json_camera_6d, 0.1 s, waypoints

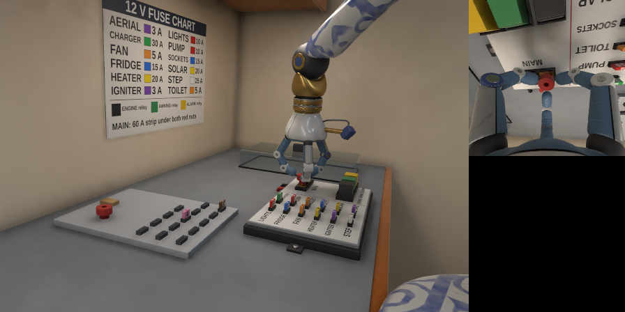R 153 48 774, -1 96 29, -89 13 -43, 32, tips 0 -24 133, 21 12 133, -21 12 133. Base. Camera 254, 5 -98 -21
{"arm": {"position": [0.153, 0.048, 0.774], "rotation": [0.453, 0.264, -0.852, -0.892, 0.127, -0.435], "gripper": 0.032, "thumb": [0.000, -0.024, 0.133], "index": [0.021, 0.012, 0.133], "middle": [-0.021, 0.012, 0.133]}, "base": [0.000, 0.000, 0.000]}

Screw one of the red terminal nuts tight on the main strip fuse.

{"arm": {"position": [0.153, 0.049, 0.774], "rotation": [0.694, 0.212, -0.688, -0.720, 0.194, -0.667], "gripper": 0.031, "thumb": [0.000, -0.024, 0.132], "index": [0.020, 0.011, 0.133], "middle": [-0.021, 0.012, 0.132]}, "base": [0.000, 0.000, -0.001]}
